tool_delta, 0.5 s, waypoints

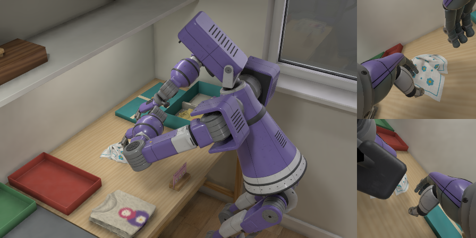R -155 1174 1721, -3 100 0, -99 -3 11, 48, tips 15 15 125, 21 78 125, 4 78 125, -12 79 122. L -203 1213 1590, -3 100 1, 99 3 -13, 46, tips 15 -16 124, 21 -77 125, 4 -77 125, -13 -78 122. Base. Camera 1281, 0 55 83, 100 0 0

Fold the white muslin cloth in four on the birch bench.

R500500500500500500499t500500500i500500500m500500500r500500500 L516510553500499480499t500500500i500500501m500500500r500500500
